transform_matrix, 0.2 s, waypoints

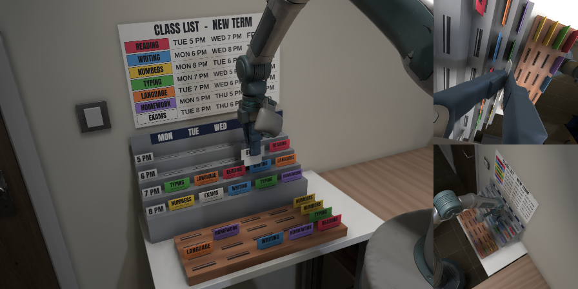R 662 -87 187, 3 0 -100, -99 17 -3, 1. Camera -75 431 591, 81 -43 -39, -49 -87 -7
matrix: -0.166 -0.986 0.026 0.662 -0.986 0.166 -0.005 -0.087 0.001 -0.026 -1.000 0.187; gripper: 0.001

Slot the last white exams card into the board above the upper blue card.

matrix: -0.165 -0.985 0.039 0.700 -0.986 0.165 -0.014 -0.121 0.007 -0.041 -0.999 0.190; gripper: 0.000
